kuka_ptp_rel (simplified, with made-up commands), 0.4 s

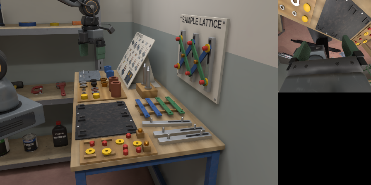R joints 25 4 113 0 63 -25, 398 -156 243, 0 0 -100, 0 -100 0, 94. Torso joints 476. Base. Camera -256 -934 440, 73 59 -34, 63 -78 0

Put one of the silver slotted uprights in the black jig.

PTP_REL {A1 0.07, A2 -0.17, A3 0.14, A4 0.03, A5 -0.01, A6 -0.08}
SET_base({forward 11.4, left -1.3, turn_left -14.00})
